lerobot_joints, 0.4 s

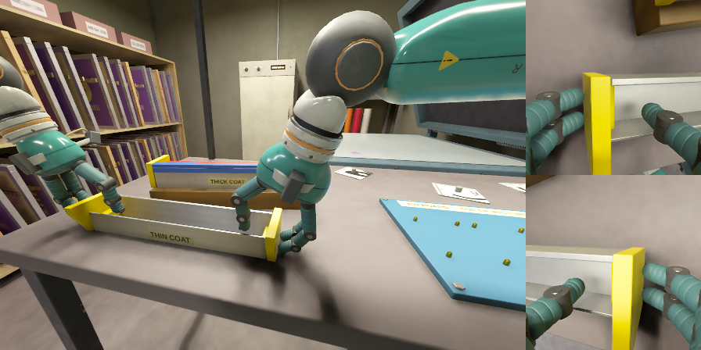R joints 80 44 -72 112 -114 69 7, 446 -5 34, 23 30 -93, -15 -93 -34, 50, tips 0 -34 145, 12 33 147, -12 33 147. L joints 48 62 -28 91 -97 83 -76, 513 300 35, 13 -33 -93, -26 -92 29, 50, tips 0 34 145, 12 -33 146, -12 -33 146. Torso joints 473. Base. Head 0 20. Camera 201 0 216, 94 0 -34, 0 -100 0
{"right_j1.pos": 79.9, "right_j2.pos": 44.1, "right_j3.pos": -71.9, "right_j4.pos": 111.5, "right_j5.pos": -114.3, "right_j6.pos": 68.7, "right_j7.pos": 6.6, "right_grip.pos": 39, "right_thumb_x.pos": 0.0, "right_thumb_y.pos": -33.8, "right_thumb_z.pos": 145.3, "right_index_x.pos": 11.5, "right_index_y.pos": 32.9, "right_index_z.pos": 146.6, "right_middle_x.pos": -11.5, "right_middle_y.pos": 32.9, "right_middle_z.pos": 146.7, "left_j1.pos": 47.7, "left_j2.pos": 61.7, "left_j3.pos": -27.6, "left_j4.pos": 90.8, "left_j5.pos": -96.6, "left_j6.pos": 83.5, "left_j7.pos": -75.8, "left_grip.pos": 39, "left_thumb_x.pos": 0.0, "left_thumb_y.pos": 33.6, "left_thumb_z.pos": 145.4, "left_index_x.pos": 11.5, "left_index_y.pos": -33.1, "left_index_z.pos": 146.2, "left_middle_x.pos": -11.5, "left_middle_y.pos": -33.1, "left_middle_z.pos": 146.4, "t1.pos": 473.1, "forward.pos": 0.0, "left.pos": 0.0, "turn_left.pos": 0.0, "pan.pos": -0.1, "tilt.pos": 20.0}

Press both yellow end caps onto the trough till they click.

{"right_j1.pos": 79.9, "right_j2.pos": 44.2, "right_j3.pos": -71.9, "right_j4.pos": 111.5, "right_j5.pos": -114.2, "right_j6.pos": 68.7, "right_j7.pos": 6.6, "right_grip.pos": 40, "right_thumb_x.pos": 0.0, "right_thumb_y.pos": -33.3, "right_thumb_z.pos": 145.4, "right_index_x.pos": 11.5, "right_index_y.pos": 32.5, "right_index_z.pos": 146.6, "right_middle_x.pos": -11.5, "right_middle_y.pos": 32.5, "right_middle_z.pos": 146.8, "left_j1.pos": 48.8, "left_j2.pos": 60.6, "left_j3.pos": -27.9, "left_j4.pos": 87.3, "left_j5.pos": -94.3, "left_j6.pos": 85.2, "left_j7.pos": -78.2, "left_grip.pos": 40, "left_thumb_x.pos": 0.0, "left_thumb_y.pos": 33.6, "left_thumb_z.pos": 145.4, "left_index_x.pos": 11.5, "left_index_y.pos": -33.2, "left_index_z.pos": 146.1, "left_middle_x.pos": -11.5, "left_middle_y.pos": -33.8, "left_middle_z.pos": 146.3, "t1.pos": 473.2, "forward.pos": 0.0, "left.pos": 0.0, "turn_left.pos": 0.0, "pan.pos": -0.2, "tilt.pos": 20.0}
